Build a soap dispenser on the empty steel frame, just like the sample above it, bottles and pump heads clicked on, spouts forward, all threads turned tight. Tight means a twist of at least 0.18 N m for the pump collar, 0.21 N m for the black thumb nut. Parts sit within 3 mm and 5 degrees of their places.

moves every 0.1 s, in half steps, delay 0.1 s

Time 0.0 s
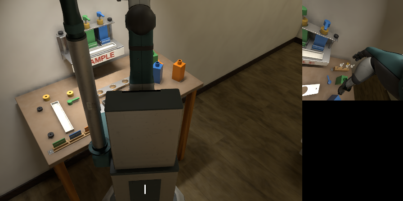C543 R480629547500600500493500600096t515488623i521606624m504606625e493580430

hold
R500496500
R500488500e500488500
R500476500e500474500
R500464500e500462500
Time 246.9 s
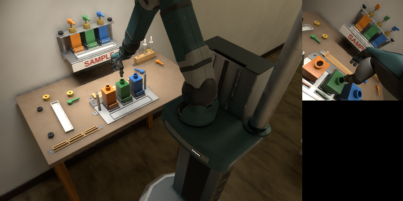C543 R461676495500600500439500579054t515513625i521581626m504582626e513552433

hold
hold
hold
B493500500
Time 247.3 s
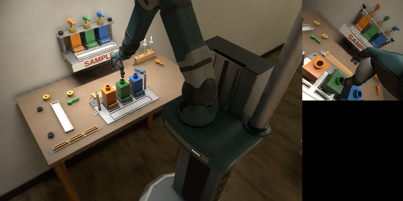C543 R461676495500600500439500579064t515507625i521586625m504586625e513552433

B482500500
B469500500
B458500500
B449500500
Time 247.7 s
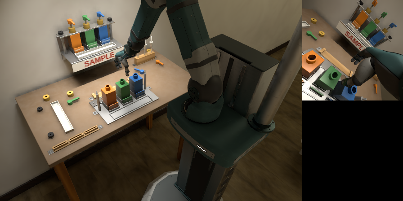C543 R468676500500600500439500579064t515507625i521586625m504586625e518552437

B442500500
B437500501
B436500501
B437500500
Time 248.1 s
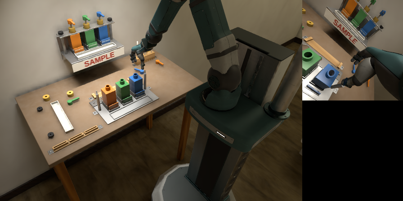C543 R488676516500600500439500579064t515507625i521586625m504586625e537552452

B441500500
B448500500
B457500500
B468500500
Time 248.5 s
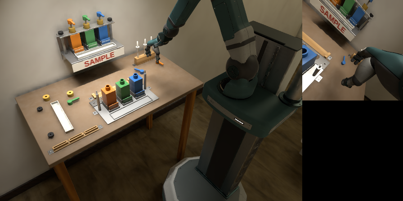C543 R508676531500600500439500579064t515507625i521586625m504586625e557552468

B480500500
hold
hold
hold
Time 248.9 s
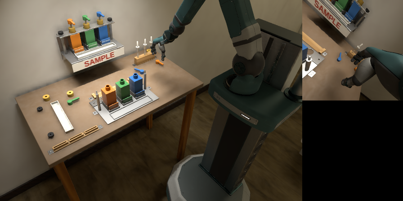C543 R513676535500600500439500579064t515507625i521586625m504586625e565552473

hold
hold
hold
hold
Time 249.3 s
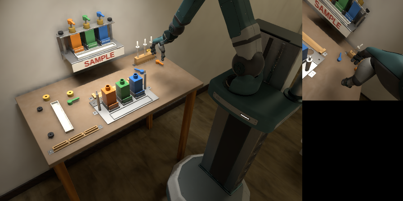C543 R513676535500600500439500579064t515507625i521586625m504586625e565552473

hold
hold
R482522495497500502500
R460546490494500502500
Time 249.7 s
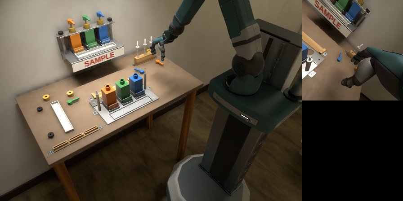C543 R513677535500600500439500579064t515507625i521586625m504586625e565552473

R446562487492500503500
R440570484490500504500
R438572478490500504500
R436572474492500505500
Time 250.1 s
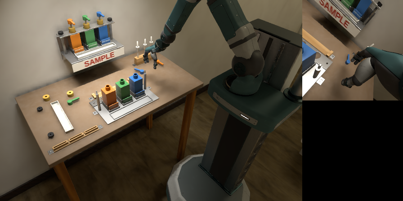C543 R501691532498600493439504579064t515507625i521586625m504586625e555561479

R439568475492500505500
R446562475492500503500
R458548479494500502500
R471536485497500502500
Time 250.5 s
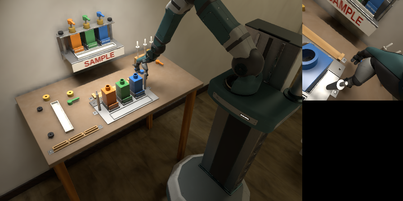C543 R489705527496599487439508579064t515507625i521586625m504586625e544573483

R485524491
R493516497
R497508499
hold
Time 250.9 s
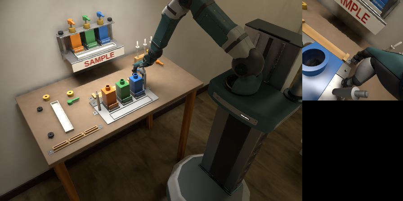C543 R486710525496599486439509579064t515507625i521586625m504586625e540578484

R500502500
hold
R500500500
hold
hold
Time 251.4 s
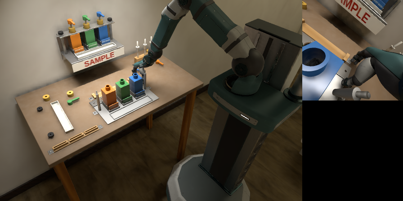C543 R486710525496599486439508579064t515507625i521586625m504586625e540579484

R502516499
R503530501
R503530501
R500520500
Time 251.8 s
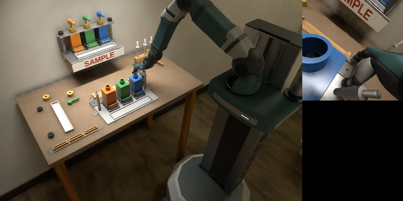C543 R486714525496599486439508579064t515507625i521586625m504586625e539581485

R500510500
R500504500
hold
hold
Rt500505500i500495500m500495500
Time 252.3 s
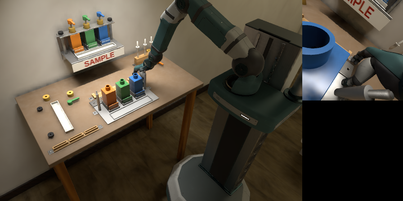C543 R486716525495599487439508579064t515507625i521586625m504586625e538583486

hold
Ri500495500m500495500
Rt500504500i500495500m500495500
Ri500495500m500495500
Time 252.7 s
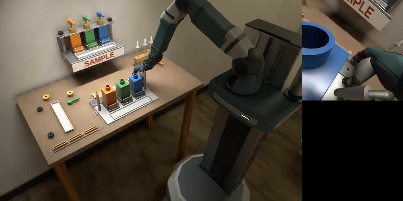C543 R486716525495599487439508579056t515510625i521582625m504581625e538583486

Rt500504500i500495500m500495500
Rt500504500i500495500m500501500
Ri500495500m500502500
Rt500505500i500495500m500502500
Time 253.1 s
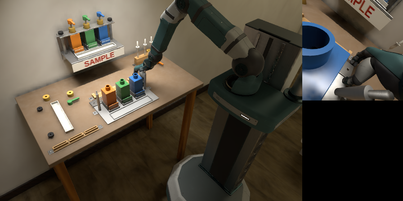C543 R486716525496599486439509579050t515511625i521576625m504578625e538583486

R500502500t500505500i499500500
Ri500501500
Rt500505500
Rt500505500
Rt500506500
hold
Ri500497499m500498499
Rt501510498i500494499m500497499
Rt501515498i500491499m500495499
hold
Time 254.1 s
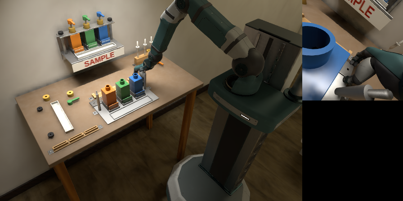C543 R486716525496599486439509579044t515515624i521572625m504577625e538583486

Rt501514498i499492499m500496500
hold
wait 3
R509504506499502498500
R516504514501502497500
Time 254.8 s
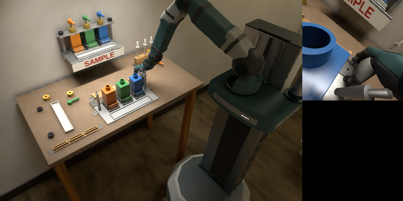C543 R486716525495599487439508579043t515516624i521572625m504576625e538583486

R521506515500500496500
R521506515500500496500
R520506513500500496500
R518506513501500497500
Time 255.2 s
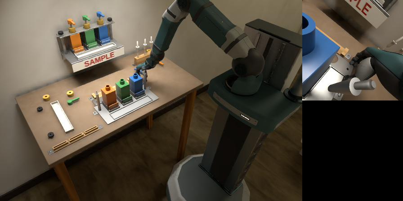C543 R490715528497599487440509579042t516517624i521572625m504576625e540582487

R512506507t500512498
hold
hold
R516506511500500496500t499510499
